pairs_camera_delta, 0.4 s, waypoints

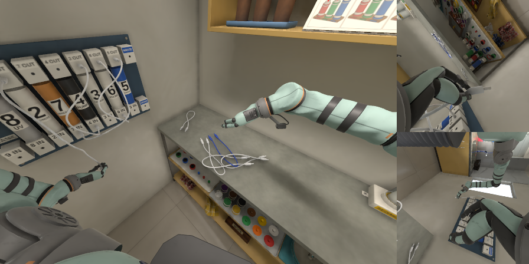R 117 -35 502, -39 8 92, -85 35 -39, 27, tips 13 12 104, 13 67 105, 5 37 62. L -467 164 635, -25 -38 89, -96 0 -27, 1, tips 12 -32 104, 20 -47 106, 3 -43 104. Base. Head 20 40. Camera 1502, -1 -75 -66

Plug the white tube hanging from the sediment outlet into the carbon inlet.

R: position x=+0 y=+0 z=+0 grip=+1 thumb thumb_x=+0 thumb_y=+0 thumb_z=+0 index index_x=+0 index_y=+0 index_z=+0 middle middle_x=+0 middle_y=+0 middle_z=+0 | L: position x=+27 y=-1 z=-14 rotation rx=+4.4 ry=+4.1 rz=-2.4 grip=-1 thumb thumb_x=+3 thumb_y=-18 thumb_z=-7 index index_x=-3 index_y=+14 index_z=-6 middle middle_x=+0 middle_y=+3 middle_z=-2 | base forward=+0 left=+0 turn_left=+0.0
